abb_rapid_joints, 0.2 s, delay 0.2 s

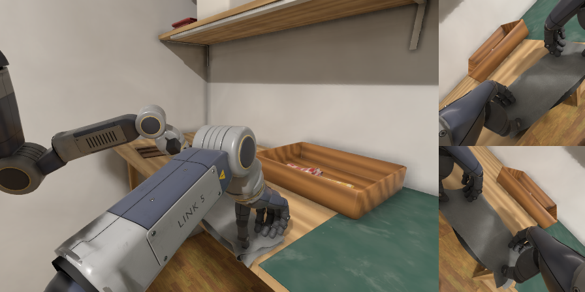R joints 38 14 -57 99 8 -68 8, 489 -106 777, 1 2 -100, 97 24 2, 38, tips 15 19 124, 21 73 125, 4 72 125, -13 72 121, -27 76 109. L joints 32 16 -56 97 5 -68 13, 495 87 778, 2 -1 -100, -97 24 -3, 36, tips 15 -21 124, 21 -72 125, 4 -72 126, -13 -72 122, -28 -74 109. Torso joints 553. Base. Camera 198 -392 1070, 56 78 -27, 81 -58 1
T_ROB_R: MoveAbsJ [37.7,13.9,-56.9,99.0,7.6,-68.5,8.1], vmax, fine, tool0;
T_ROB_R: g_MoveTo 38.3;
T_ROB_R: Set_thumb [15.1,19.1,124.4];
T_ROB_R: Set_index [21.1,72.5,124.9];
T_ROB_R: Set_middle [4.1,72.4,125.1];
T_ROB_R: Set_ring [-12.7,72.4,121.5];
T_ROB_R: Set_little [-27.1,75.9,109.4];
T_ROB_L: MoveAbsJ [31.8,15.6,-55.6,97.3,5.1,-68.2,13.0], vmax, fine, tool0;
T_ROB_L: g_MoveTo 36.1;
T_ROB_L: Set_thumb [15.2,-20.8,124.4];
T_ROB_L: Set_index [20.9,-71.8,125.5];
T_ROB_L: Set_middle [4.2,-71.8,125.6];
T_ROB_L: Set_ring [-12.7,-72.3,121.5];
T_ROB_L: Set_little [-27.9,-74.2,109.2];
Set_torso [553.1];
Set_base [0.0,0.0,0.0];

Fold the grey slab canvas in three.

T_ROB_R: MoveAbsJ [37.9,13.5,-56.9,98.9,7.2,-67.8,7.8], vmax, fine, tool0;
T_ROB_R: g_MoveTo 18.0;
T_ROB_R: Set_thumb [16.1,34.0,121.5];
T_ROB_R: Set_index [21.1,66.7,124.2];
T_ROB_R: Set_middle [4.1,68.9,124.1];
T_ROB_R: Set_ring [-12.7,66.6,121.5];
T_ROB_R: Set_little [-27.1,69.4,109.4];
T_ROB_L: MoveAbsJ [31.8,15.6,-55.6,97.3,5.1,-68.1,12.9], vmax, fine, tool0;
T_ROB_L: g_MoveTo 16.2;
T_ROB_L: Set_thumb [16.2,-34.4,122.0];
T_ROB_L: Set_index [20.9,-63.6,123.9];
T_ROB_L: Set_middle [4.2,-67.1,124.2];
T_ROB_L: Set_ring [-12.7,-65.4,121.5];
T_ROB_L: Set_little [-28.0,-67.0,109.2];
